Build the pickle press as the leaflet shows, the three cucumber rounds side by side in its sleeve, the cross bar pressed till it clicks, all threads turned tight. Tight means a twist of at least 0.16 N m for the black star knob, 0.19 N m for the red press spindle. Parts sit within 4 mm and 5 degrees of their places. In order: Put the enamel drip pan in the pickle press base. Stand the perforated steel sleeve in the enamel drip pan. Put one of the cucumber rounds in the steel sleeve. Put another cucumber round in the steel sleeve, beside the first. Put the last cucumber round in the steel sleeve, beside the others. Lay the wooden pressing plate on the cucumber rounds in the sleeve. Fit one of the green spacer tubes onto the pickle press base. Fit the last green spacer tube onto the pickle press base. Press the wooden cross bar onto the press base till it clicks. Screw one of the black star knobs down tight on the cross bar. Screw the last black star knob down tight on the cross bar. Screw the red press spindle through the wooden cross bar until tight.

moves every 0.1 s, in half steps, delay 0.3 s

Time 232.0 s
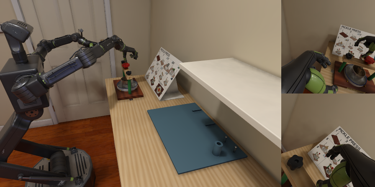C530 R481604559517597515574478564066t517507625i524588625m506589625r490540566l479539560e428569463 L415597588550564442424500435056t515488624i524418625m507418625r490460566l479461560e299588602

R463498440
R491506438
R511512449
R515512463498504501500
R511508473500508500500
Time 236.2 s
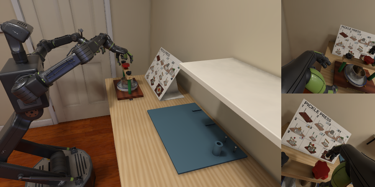C530 R471601542523597502597477500071t511503624i524589625m507590626r490540560l479540554e425563464 L415596588550564442424500435056t515488624i524418625m507418625r490460566l479461560e299588602

R486494385532516497500r500500502l500500504e522504375
R484496387530516498500r500500501e512510377
R485496388530516498500r500500501e503516378
R486496395529514499500e496520386
R488498413524512500500
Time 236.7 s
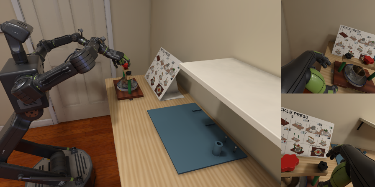C530 R469598513528592527595477480070t514504625i524590625m507590626r490540566l478539559e435561431 L415597587550564442424500435056t515488624i524418625m507418625r490460566l479461560e299588602

R491498438517510500500
R496500466
R498500490
hold
R499498498500500500500
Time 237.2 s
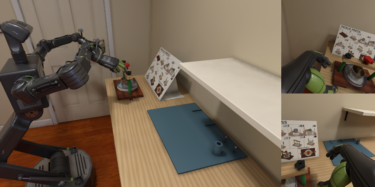C530 R466597492533584544592482465070t514504625i524590625m507590626r490540566l478539560e434566404 L415597587550564442424500435056t515488624i524418625m507418625r490460566l479461560e299588602

hold
R498498497
hold
hold
hold
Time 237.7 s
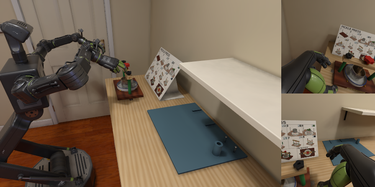C530 R466597491533584543592482465070t514504625i524590625m507590626r490540566l478539560e434567403 L415597588550564442424500435056t515488624i524418625m507418625r490460566l479461560e299588602

hold
hold
hold
hold
hold
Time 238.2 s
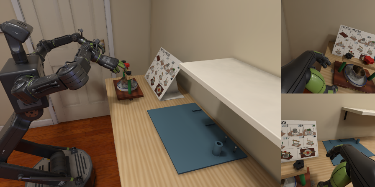C530 R466597492533584543592482465070t514504625i524590625m507590626r490540566l478539560e434567403 L415597588550564442424500435056t515488624i524418625m507418625r490460566l479461560e299588602

hold
hold
hold
hold
hold
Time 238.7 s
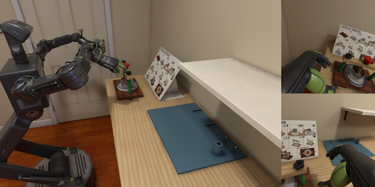C530 R466597492533584543592482465070t514504625i524590625m507590626r490540566l478539560e434567403 L415597588550564442424500435056t515488624i524418625m507418625r490460566l479461560e299588602

done
